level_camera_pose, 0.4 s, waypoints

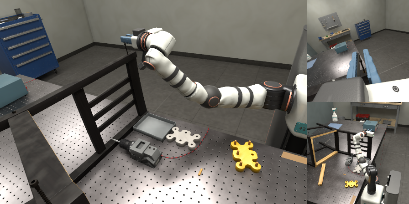R -135 234 795, -70 7 71, 71 -1 71, 16. Camera 627, -5 56 82, 100 10 0
R466559449430507571571499571016

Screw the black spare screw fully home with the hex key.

R465558449431520569571498571016
